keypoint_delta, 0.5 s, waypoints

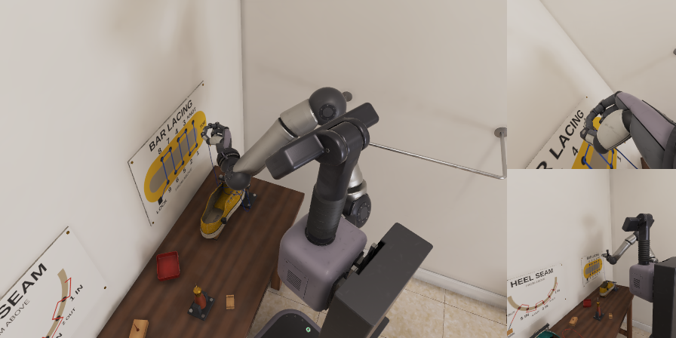R -144 683 807, -87 -4 50, 50 -5 87, 0, tips 15 33 90, 16 43 92, 6 38 52, -8 36 46. Base. Camera 1098, 0 73 69, 100 0 0

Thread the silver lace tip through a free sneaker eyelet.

R500494500497495495502495502t504521483i506478479m500499501r500499501 B500500500
